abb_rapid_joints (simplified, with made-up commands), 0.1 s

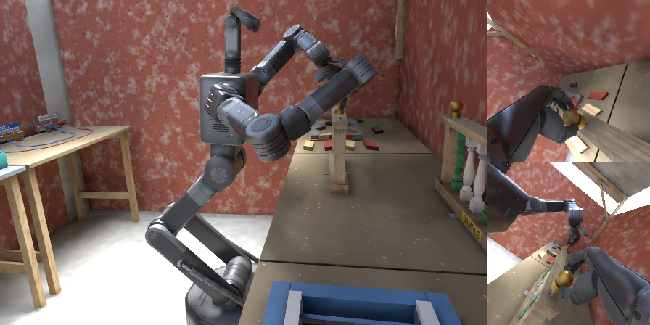R joints 72 55 -42 98 139 -77 -50, 413 -158 1110, -9 55 -83, -7 83 56, 30, tips 15 24 124, 23 70 125, 7 69 125, -10 43 56, -22 42 51. L joints 142 33 -117 120 87 -114 120, 411 243 1109, 2 34 -94, -59 -75 -28, 29, tips 15 -25 124, 24 -68 125, 6 -69 125, -10 -43 56, -22 -41 51. Torso joints 253. Base. Camera 368 -1399 1267, -22 94 -27, 98 21 -6
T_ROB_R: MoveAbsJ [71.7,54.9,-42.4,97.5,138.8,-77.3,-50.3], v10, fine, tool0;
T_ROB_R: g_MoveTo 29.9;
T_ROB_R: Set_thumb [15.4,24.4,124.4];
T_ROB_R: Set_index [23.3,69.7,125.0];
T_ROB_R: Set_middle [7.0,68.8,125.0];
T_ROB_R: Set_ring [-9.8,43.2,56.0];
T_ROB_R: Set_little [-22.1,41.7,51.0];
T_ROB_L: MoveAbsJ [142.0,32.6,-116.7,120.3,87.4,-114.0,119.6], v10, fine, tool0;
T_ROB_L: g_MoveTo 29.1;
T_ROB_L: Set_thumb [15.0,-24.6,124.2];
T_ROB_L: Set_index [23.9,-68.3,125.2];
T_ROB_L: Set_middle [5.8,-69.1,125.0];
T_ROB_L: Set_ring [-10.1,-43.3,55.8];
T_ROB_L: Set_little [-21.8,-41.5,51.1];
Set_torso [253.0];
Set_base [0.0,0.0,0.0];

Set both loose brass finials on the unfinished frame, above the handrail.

T_ROB_R: MoveAbsJ [71.6,55.0,-42.6,98.0,138.1,-77.1,-50.6], v20, fine, tool0;
T_ROB_R: g_MoveTo 14.4;
T_ROB_R: Set_thumb [17.4,42.4,120.4];
T_ROB_R: Set_index [21.8,59.8,122.4];
T_ROB_R: Set_middle [7.1,63.9,123.7];
T_ROB_R: Set_ring [-9.9,43.3,55.8];
T_ROB_R: Set_little [-21.8,41.7,51.0];
T_ROB_L: MoveAbsJ [142.8,31.0,-118.7,119.6,88.4,-113.1,119.6], v80, fine, tool0;
T_ROB_L: g_MoveTo 13.9;
T_ROB_L: Set_thumb [16.1,-40.4,120.2];
T_ROB_L: Set_index [22.6,-60.4,123.2];
T_ROB_L: Set_middle [5.8,-62.9,123.0];
T_ROB_L: Set_ring [-10.2,-43.6,55.5];
T_ROB_L: Set_little [-21.4,-41.5,51.2];
Set_base [0.0,-0.1,0.0];
